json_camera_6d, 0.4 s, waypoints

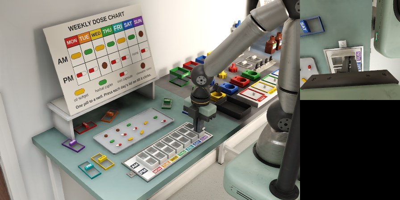R 174 112 1268, 1 86 51, 70 36 -62, 4. Base. Camera 1616, -1 -86 -51
{"arm": {"position": [0.174, 0.112, 1.268], "rotation": [0.715, -0.358, 0.600, 0.699, 0.356, -0.620], "gripper": 0.004}, "base": [0.000, 0.000, 0.000]}

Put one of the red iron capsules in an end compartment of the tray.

{"arm": {"position": [0.174, 0.106, 1.265], "rotation": [0.714, -0.359, 0.601, 0.700, 0.362, -0.616], "gripper": 0.007}, "base": [0.000, 0.000, 0.000]}
